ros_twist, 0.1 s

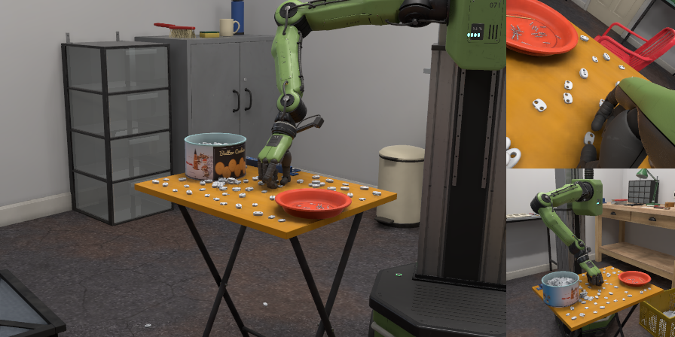R 338 -465 -5, 3 7 -100, 95 -31 0, 11, tips 17 29 106, 18 65 107, 7 44 74, -10 40 66. Base. Camera 1883 -43 444, -93 -29 -24, -30 95 1

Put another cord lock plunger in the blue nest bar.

twist: {linear: {x: -0.001, y: -0.004, z: 0.008}, angular: {x: 0.00, y: 0.00, z: 0.00}}
gripper: {position: 0.006}
thumb: {thumb_x: -0.001, thumb_y: 0.049, thumb_z: 0.007}
index: {index_x: 0.004, index_y: -0.046, index_z: 0.002}
middle: {middle_x: 0.000, middle_y: 0.000, middle_z: 0.000}
ring: {ring_x: 0.000, ring_y: 0.000, ring_z: 0.000}
cmd_vel: {linear: {x: 0.000, y: 0.000}, angular: {z: 0.00}}
